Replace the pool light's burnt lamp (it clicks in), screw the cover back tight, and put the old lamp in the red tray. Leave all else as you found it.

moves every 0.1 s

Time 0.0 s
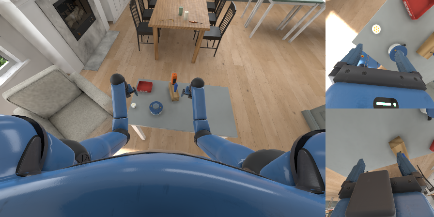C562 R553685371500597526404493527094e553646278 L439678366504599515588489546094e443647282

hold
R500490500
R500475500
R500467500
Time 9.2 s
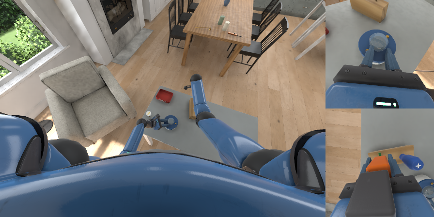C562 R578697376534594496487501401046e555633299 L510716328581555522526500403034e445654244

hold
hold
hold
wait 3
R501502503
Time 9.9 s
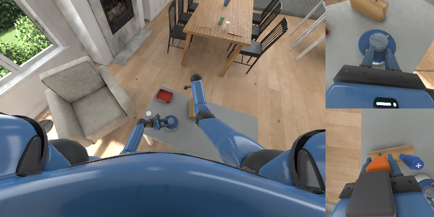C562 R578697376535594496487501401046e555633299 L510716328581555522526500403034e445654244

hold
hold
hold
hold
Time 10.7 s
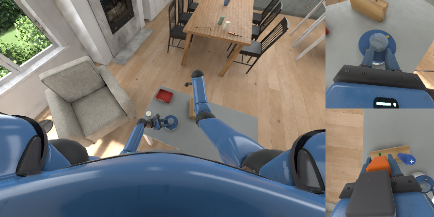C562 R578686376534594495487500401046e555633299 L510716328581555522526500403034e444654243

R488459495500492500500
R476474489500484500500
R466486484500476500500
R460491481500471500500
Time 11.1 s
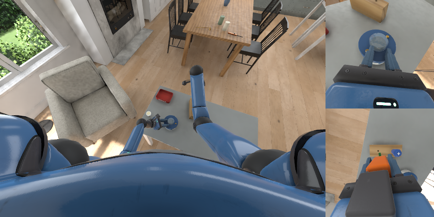C562 R569673371534594504511500401046e551638292 L510716328581555522526500403034e445654244

R460495481500469499500
R463496482499468500500
R465498484499467500500
R466499485500468500500
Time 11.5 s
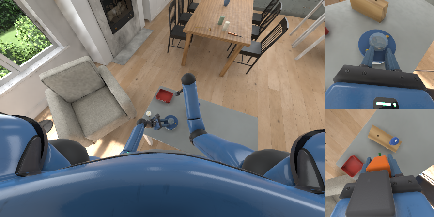C562 R552671363529594520557500418046e547646278 L510716328581555522526500403034e445654244

R466499485500468500500
R466499485499468500500
R465499484499468500500
R464499483500468501500
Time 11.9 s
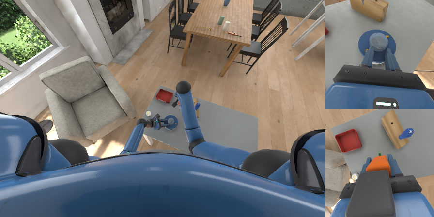C562 R536670355516594531589500455046e546650268 L510716328580555522526500403034e445654244

R463500482500468501500
R462501481499468500500
R458503479499469500500
R457506478500471500500
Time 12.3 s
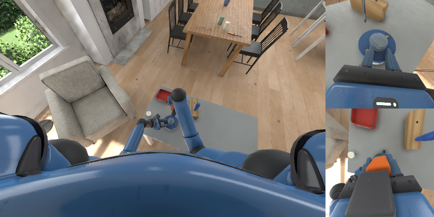C562 R518671346499594535600500503046e546652260 L510716328580555522526500403034e445654244

R467511482500479500500
R479514489499487501500
R491510496499494501500
R498504500
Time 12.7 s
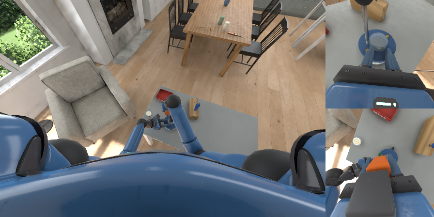C562 R508675340491594533597500526046e546653256 L510716328581555522526500403034e445654244

R500501502500500500500
hold
hold
hold
hold
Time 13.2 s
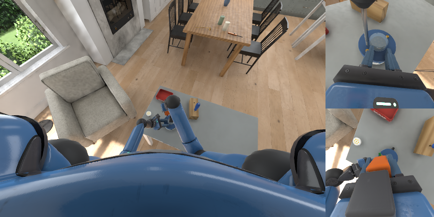C562 R508676340491594534597500526046e546653255 L510716328580555522526500403034e445654244

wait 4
R500499502
hold
hold
hold
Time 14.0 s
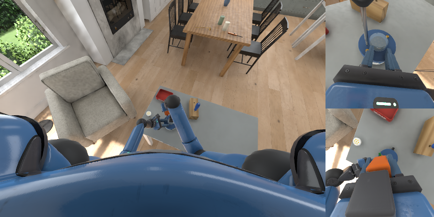C562 R508676340491594534597500526046e546653255 L510716328580555522526500403034e445654244

R499506502
R498512502
R499515502
R500515502
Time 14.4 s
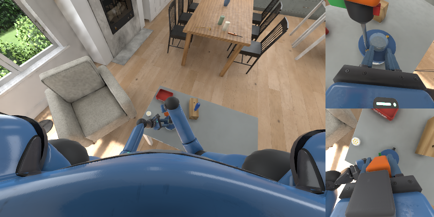C562 R507681340491594534597500526046e547653254 L510716328580555522526500403034e445654244

R501513502
R501511501
R500510501
hold
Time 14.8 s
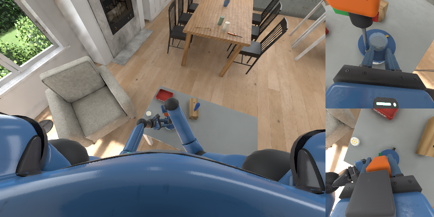C562 R507682341492594534597499525046e547653255 L510716328580555522526500403034e445654245

hold
hold
hold
R501510502
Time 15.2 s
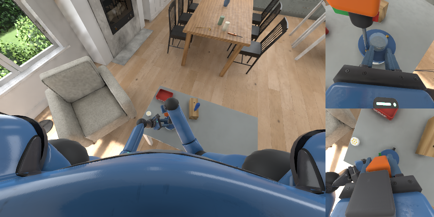C562 R507682341492594534597499526046e547653255 L510716328580555522526500403034e445654245

hold
hold
R501511502
hold
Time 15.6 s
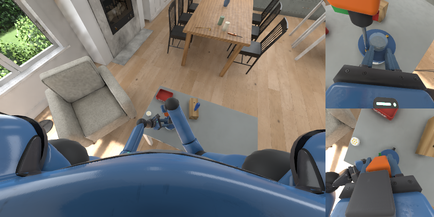C562 R507682341491594534597500526046e547653255 L510716328580555522526500403034e445654245

hold
hold
hold
hold
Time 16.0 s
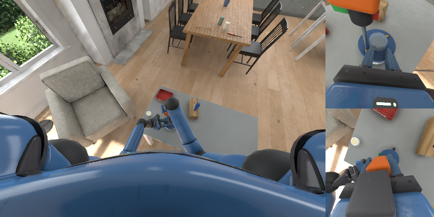C562 R507682341491594534597500526046e547653255 L510716328580555522526500403034e445654245

hold
hold
hold
hold
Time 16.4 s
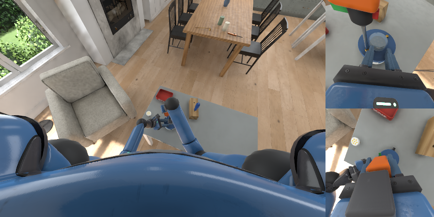C562 R507681341491594534597500526046e547653255 L510716328580555522526500403034e445654245

hold
hold
hold
R501505502
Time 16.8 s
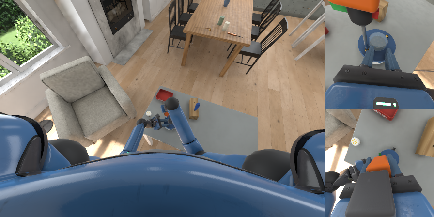C562 R507681341491594534597500526046e547653255 L510716328580555522526500403034e445654245

R501496502
R501483503
R502472502
R508474497
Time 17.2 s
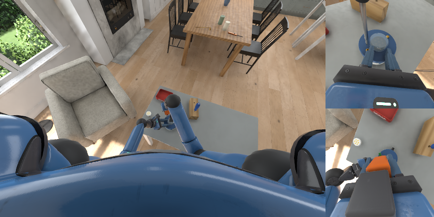C562 R508673340491594534597500526046e546652256 L510716328580555522526500403034e445654243

R518479492
R531489487
R539498484
R536507485
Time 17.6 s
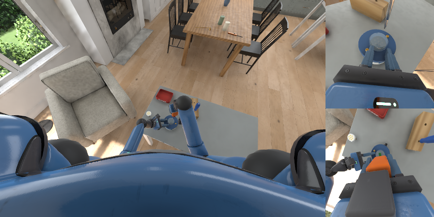C562 R522669333491594534597500526046e550653250 L510716328580555522526500403034e445654244

R527513489
R514521495
R503527500
R500524502
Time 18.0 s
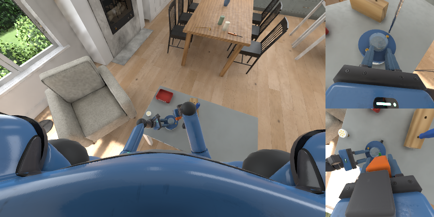C562 R527679331491594534597500526046e553654241 L510716328580555522526500403034e445654244

R500517501
R500512501
R501510501
R500510501
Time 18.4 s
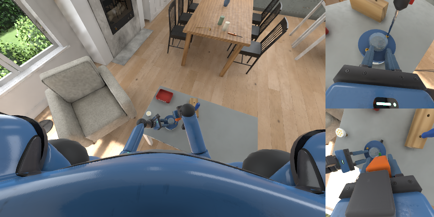C562 R527682331491594534597500526046e554654240 L510716328580555522526500403034e445654245

R500510502
hold
hold
hold
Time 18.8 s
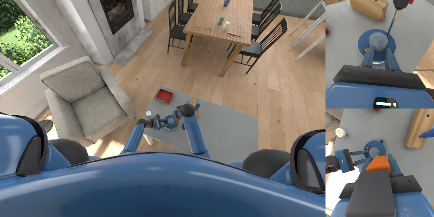C562 R527682331492594534597499526046e554654240 L510716328580555522526500403034e445654244

hold
hold
R501511502
hold
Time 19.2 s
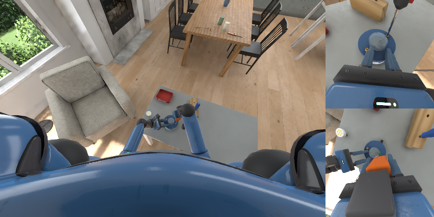C562 R527682331491594534597499526046e554654240 L510716328580555522526500403034e445654245

hold
hold
hold
hold
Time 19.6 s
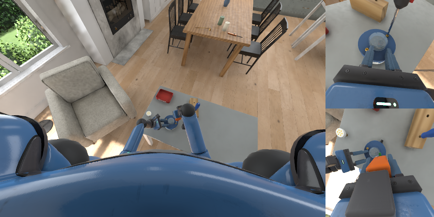C562 R527682332491594534597500526046e554654240 L510716328580555522526500403034e445654245

hold
hold
hold
hold
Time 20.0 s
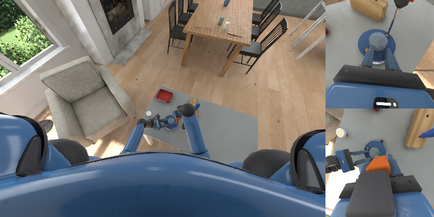C562 R527681332491594534597499526046e554654241 L510716328580555522526500403034e445654245

hold
hold
hold
hold
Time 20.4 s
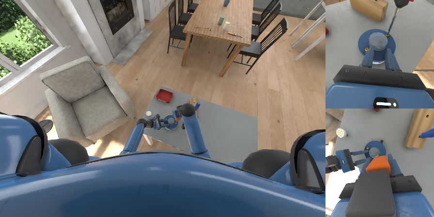C562 R527681332491594534597500526046e554654241 L510716328580555522526500403034e445654245

hold
R501495503
R503477504499501500500
R510471513499508500500
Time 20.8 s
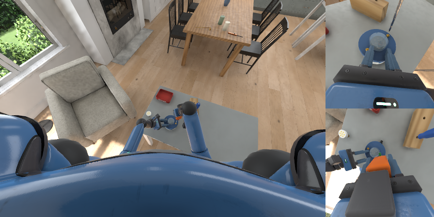C562 R528675332492594534597500523046e553654241 L510716328580555522526500403034e445654243

R519478520499516500500 L500511497
R526487526500524500500 L501499496
R530493530500529500500 L500484498499501503540
R530496529500531500500 L499471505499503505540
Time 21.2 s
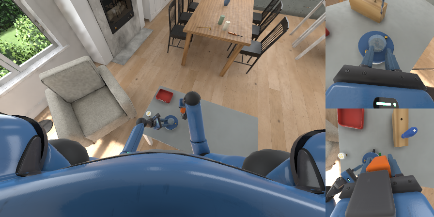C562 R540670342505594534599500485046e551653252 L510711327579558520525500403034e444654241

R528498526500532500500 L497471508498504507540
R526499523500532499500 L498483505499503505540
R525499522501532499500 L499495501500501502530
R524500521501531500500
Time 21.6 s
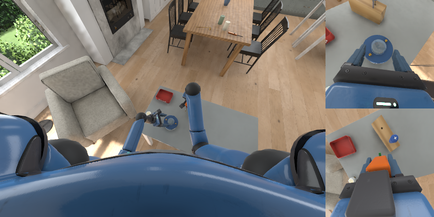C562 R552670353521594528580500440046e550651264 L509705329576563517521500402078e444654243

R524500520500531500500
R525500521500532500500
R524501521500531500500
R525501522500531500500
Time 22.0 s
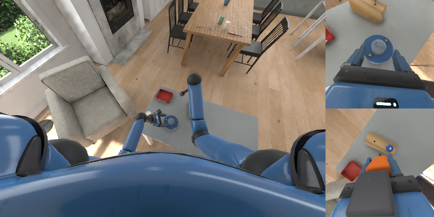C562 R563671362531594514542499409046e550646278 L509705328576563517521500402078e444654242

R525502523500531500500
R527504525501531500500
R528507526501529500500
R523511521500523500500
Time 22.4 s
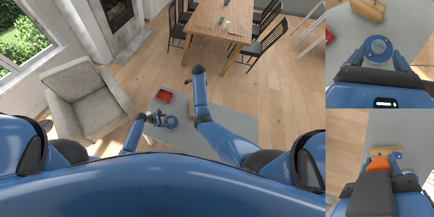C562 R576674373534594498497499400046e554636294 L509705328576563517521500402078e444654242

R515514515500515500500
R507509507501507500500
hold
hold
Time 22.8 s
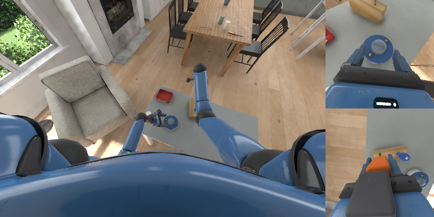C562 R579677376534594495487500401046e555632299 L509705328576563517521500402078e444654242

hold
hold
hold
hold
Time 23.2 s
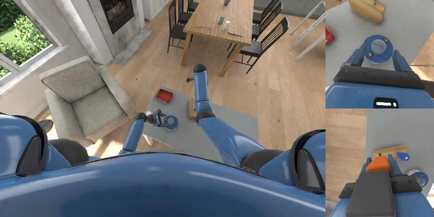C562 R579677376534594496487500401046e555632299 L509705328576563517521500402078e444654242

hold
hold
R499498497
hold
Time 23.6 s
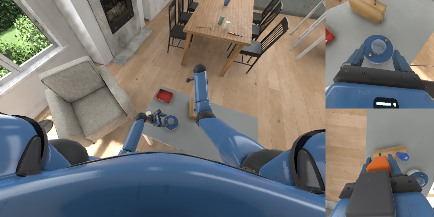C562 R578677376534594496487500401046e555632299 L509705328576563517521500402078e444654243

hold
hold
R500505499 L512506502
R500510498 L523514505
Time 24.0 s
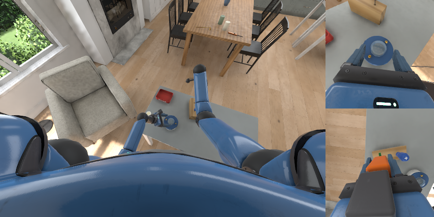C562 R579679375534594496487500401046e556633299 L513707329576563517521500402078e445654244

R500514498 L525519505
R500517499 L521520504
R499525500 L514516502
R499531500 L506510501
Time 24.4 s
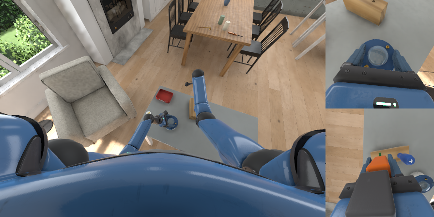C562 R578689375534594495487500401046e555633298 L521715331576563517521500402078e447654250

R499528499 L501504500
R500520499
R500510499 L500500499
hold
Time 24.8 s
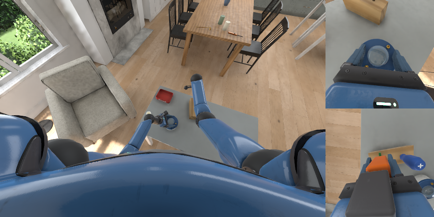C562 R578697375534594496487500401046e555633298 L521716331576563517521500402078e447654251

hold
R500500500500500500518 L500500500500500500460
L499500500500500500460
L499500500500500500460
L500499499500500500460
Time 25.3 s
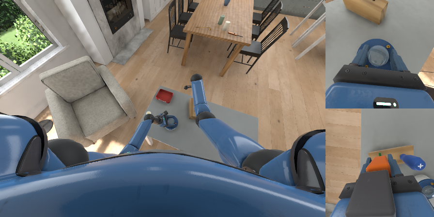C562 R579697375534594496487500401047e556633298 L521716331576563517522500402057e447654251

L501500499500500500460
L501500499500500500490
L500499499500500500490
L500495499500500500490
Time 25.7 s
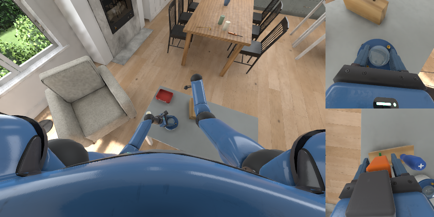C562 R579697375534594496487500401064e556633298 L521716331576563517522500402057e447654251

L500490499
L500486499
L500483499
L500488500
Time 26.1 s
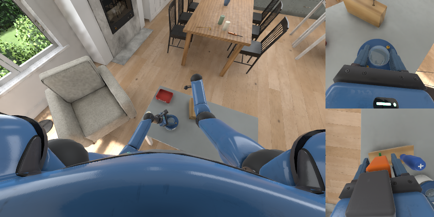C562 R578697375534594496487500401064e555633298 L521710331576563517522500402057e446654249

hold
hold
hold
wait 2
R500485499 L487497497
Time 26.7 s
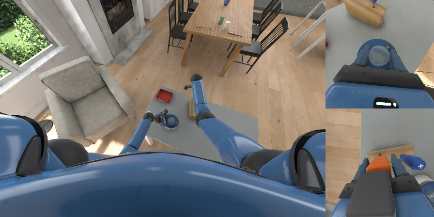C562 R578697375534594496487500401064e555633298 L521709331576563517522500402057e446654249

R500469500 L471494494
R499456500 L457494491
R497450499500500500497 L448495489
R489459501500500503500 L445499488
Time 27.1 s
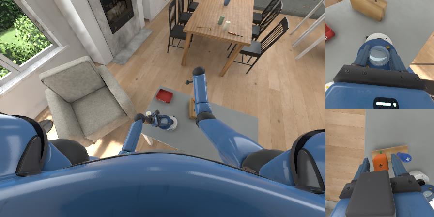C562 R578680375534594496488501401064e555633298 L503707328576563517522500402057e444654241

R479474503500500508497 L447507489
R465488504501499513500 L459521492
R455499502501499517500 L472533494
R453510491501499521500 L482539496
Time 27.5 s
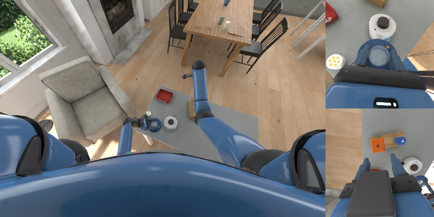C562 R564673377516599498489500401061e554632300 L485715324576563517522500402057e446653238

R457520478502499525500 L489538498
R463526467503499528500 L495530498
R469528461503499529500 L499520499500500501519
R474529458502499530500 L500510499
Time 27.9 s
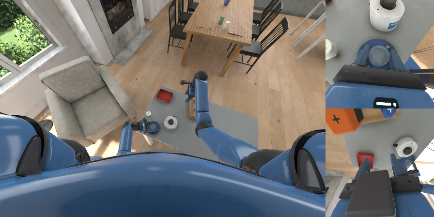C562 R546683364476597502491500400061e556642284 L482729323576563517522500402057e446654244

R476528458502499531500
R477528457502499530500
R479528456501499528500
R481527457501499525500
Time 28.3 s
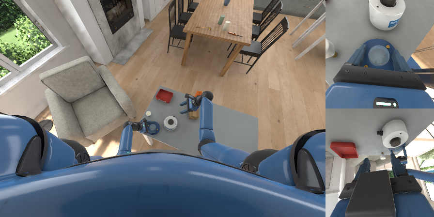C562 R536696345436577505493500400061e558651264 L482730323576563517522500402076e446654244

R483525459501499521500
R487520467501499515500
R491515476500499509500
R495508487500500504500
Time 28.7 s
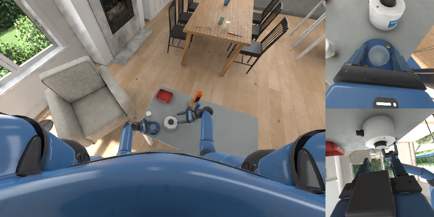C562 R529705331420559505494500400061e556653253 L482730324576563517522500402076e446654244

R498502497500500501500
hold
R500500500
hold
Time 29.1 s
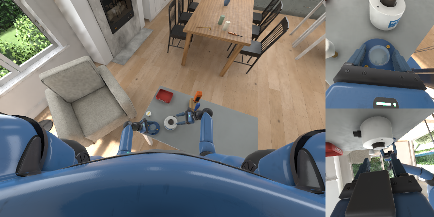C562 R529705330419559505494500400061e556653252 L482730323576563517522500402076e446654244

hold
hold
L492486498
L486473497500501499512
L496473499500503499500
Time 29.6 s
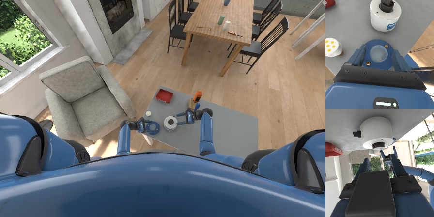C562 R529705330419559505494500400061e556653251 L478722323576563516521500402076e447654241

L513476504500505499500
L531475510500509498500
L545475513500512497500
L549477514500513496500
